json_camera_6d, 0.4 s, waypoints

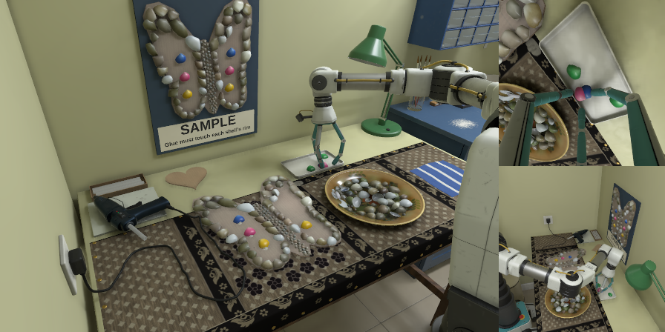R 271 -13 1223, 11 94 32, 56 -32 76, 42, tips 0 -28 199, 24 14 199, -24 13 199. Base. Camera 645, 0 -85 -52
{"arm": {"position": [0.271, -0.013, 1.223], "rotation": [-0.821, -0.092, 0.564, 0.560, -0.323, 0.763], "gripper": 0.042, "thumb": [0.000, -0.028, 0.199], "index": [0.024, 0.014, 0.199], "middle": [-0.024, 0.013, 0.199]}, "base": [0.000, 0.000, 0.000]}

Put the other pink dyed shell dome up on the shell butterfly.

{"arm": {"position": [0.257, -0.015, 1.227], "rotation": [-0.873, -0.269, 0.408, 0.486, -0.556, 0.674], "gripper": 0.039, "thumb": [0.000, -0.027, 0.199], "index": [0.023, 0.013, 0.199], "middle": [-0.023, 0.013, 0.200]}, "base": [0.000, 0.000, 0.000]}
